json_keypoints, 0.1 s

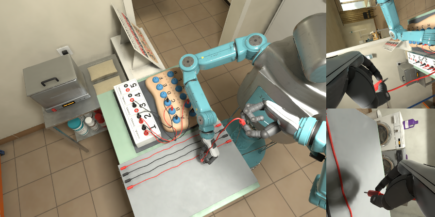R 508 5 918, 56 8 -83, -12 99 1, 4, tips 15 32 125, 16 59 126, 6 43 74. L 482 24 1384, 73 -43 -54, 50 86 0, 1, tips 18 -34 106, 19 -57 106, 7 -45 63. Base. Camera 757 87 1896, -22 -39 -89, -83 56 -3
{"right": {"points": [440.6, -4.2, 1017.1, 509.2, -6.3, 917.9, 506.2, 17.2, 918.3], "thumb": [15.0, 32.3, 124.6], "index": [15.7, 58.7, 126.0], "middle": [6.1, 43.3, 74.0]}, "left": {"points": [394.4, 74.7, 1448.3, 487.1, 32.8, 1383.8, 476.3, 14.3, 1383.9], "thumb": [17.6, -34.2, 105.9], "index": [18.7, -56.6, 106.4], "middle": [6.7, -44.7, 62.6]}, "base": [0.0, 0.0, 0.000]}

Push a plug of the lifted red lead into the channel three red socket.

{"right": {"points": [440.5, -4.2, 1017.2, 508.9, -4.5, 918.1, 506.4, 15.4, 918.4], "thumb": [15.0, 37.3, 124.5], "index": [16.5, 56.1, 125.9], "middle": [6.2, 43.3, 73.3]}, "left": {"points": [394.4, 74.6, 1448.3, 486.8, 32.0, 1383.8, 476.7, 14.8, 1383.9], "thumb": [17.7, -40.1, 103.0], "index": [20.6, -47.7, 99.8], "middle": [6.8, -44.8, 62.5]}}
